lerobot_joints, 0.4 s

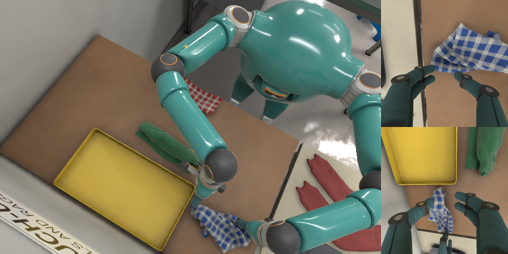R joints 131 47 -72 76 91 -96 -121, 623 -64 933, 20 0 -98, -98 0 -20, 40, tips 0 -29 145, 12 28 146, -12 27 147. L joints 129 50 -83 66 -78 92 -45, 639 135 867, 1 0 -100, 1 -100 0, 36, tips 0 27 146, 12 -26 147, -12 -26 147. Torso joints 312. Base. Camera 700 -109 1669, -31 -10 -95, -49 87 7
{"right_j1.pos": 130.8, "right_j2.pos": 46.6, "right_j3.pos": -71.7, "right_j4.pos": 76.0, "right_j5.pos": 91.3, "right_j6.pos": -95.9, "right_j7.pos": -121.2, "right_grip.pos": 31, "right_thumb_x.pos": 0.0, "right_thumb_y.pos": -29.2, "right_thumb_z.pos": 145.4, "right_index_x.pos": 11.5, "right_index_y.pos": 27.7, "right_index_z.pos": 146.3, "right_middle_x.pos": -11.5, "right_middle_y.pos": 27.5, "right_middle_z.pos": 146.8, "left_j1.pos": 128.6, "left_j2.pos": 49.9, "left_j3.pos": -83.2, "left_j4.pos": 66.2, "left_j5.pos": -78.0, "left_j6.pos": 92.2, "left_j7.pos": -44.9, "left_grip.pos": 29, "left_thumb_x.pos": 0.0, "left_thumb_y.pos": 27.2, "left_thumb_z.pos": 145.7, "left_index_x.pos": 11.5, "left_index_y.pos": -26.1, "left_index_z.pos": 146.8, "left_middle_x.pos": -11.5, "left_middle_y.pos": -26.2, "left_middle_z.pos": 147.1, "t1.pos": 312.1, "forward.pos": 0.0, "left.pos": 0.0, "turn_left.pos": 0.0}

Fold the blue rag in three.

{"right_j1.pos": 130.8, "right_j2.pos": 46.7, "right_j3.pos": -71.7, "right_j4.pos": 76.0, "right_j5.pos": 91.3, "right_j6.pos": -95.9, "right_j7.pos": -121.2, "right_grip.pos": 32, "right_thumb_x.pos": 0.0, "right_thumb_y.pos": -29.3, "right_thumb_z.pos": 145.1, "right_index_x.pos": 11.5, "right_index_y.pos": 28.2, "right_index_z.pos": 146.5, "right_middle_x.pos": -11.5, "right_middle_y.pos": 27.8, "right_middle_z.pos": 146.8, "left_j1.pos": 126.8, "left_j2.pos": 50.1, "left_j3.pos": -82.7, "left_j4.pos": 67.3, "left_j5.pos": -79.2, "left_j6.pos": 91.0, "left_j7.pos": -55.0, "left_grip.pos": 29, "left_thumb_x.pos": 0.0, "left_thumb_y.pos": 27.5, "left_thumb_z.pos": 145.8, "left_index_x.pos": 11.5, "left_index_y.pos": -26.4, "left_index_z.pos": 146.9, "left_middle_x.pos": -11.5, "left_middle_y.pos": -26.5, "left_middle_z.pos": 147.2, "t1.pos": 312.1, "forward.pos": 0.0, "left.pos": 0.0, "turn_left.pos": 0.0}
